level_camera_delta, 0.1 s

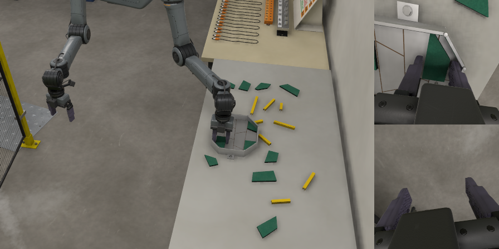R -571 1242 1478, 0 100 0, -91 0 42, 94. L 158 1268 1346, 0 100 -1, -98 0 20, 46. Base. Camera 1301, 0 66 75, 100 -1 0

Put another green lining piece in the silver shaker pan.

R500500500 L526499496500501500500 B500500500
